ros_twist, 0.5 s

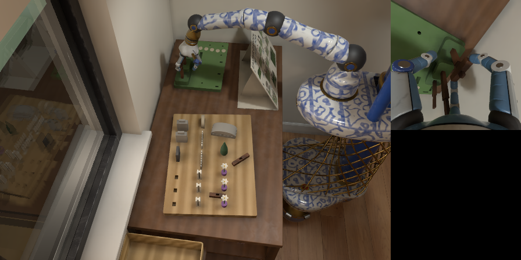R 759 -101 137, 26 0 -96, 96 -1 26, 73, tips 0 -49 147, 32 19 146, -43 19 147. Base. Camera 490 1153 1299, 11 -60 -79, -99 -14 -4

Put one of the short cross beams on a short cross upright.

twist: {linear: {x: 0.000, y: 0.000, z: -0.023}, angular: {x: 0.00, y: 0.00, z: 0.00}}
gripper: {position: 0.058}
thumb: {thumb_x: 0.000, thumb_y: 0.000, thumb_z: 0.000}
index: {index_x: 0.000, index_y: 0.000, index_z: 0.000}
middle: {middle_x: 0.000, middle_y: 0.000, middle_z: 0.000}
cmd_vel: {linear: {x: 0.000, y: 0.000}, angular: {z: 0.000}}
